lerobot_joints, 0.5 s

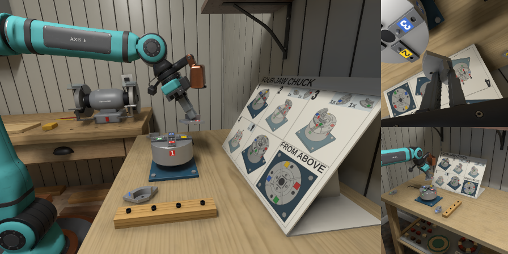R joints -4 -10 107 -6 53 21, 666 24 1007, 49 -5 -87, 23 97 8, 12. Camera 646 -569 1134, 2 96 -28, 100 -3 -4
{"j1.pos": -3.9, "j2.pos": -9.6, "j3.pos": 107.4, "j4.pos": -5.8, "j5.pos": 53.2, "j6.pos": 20.7, "grip.pos": 11}

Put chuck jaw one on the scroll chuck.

{"j1.pos": 12.2, "j2.pos": -15.3, "j3.pos": 113.3, "j4.pos": 17.6, "j5.pos": 54.5, "j6.pos": -23.2, "grip.pos": 0}
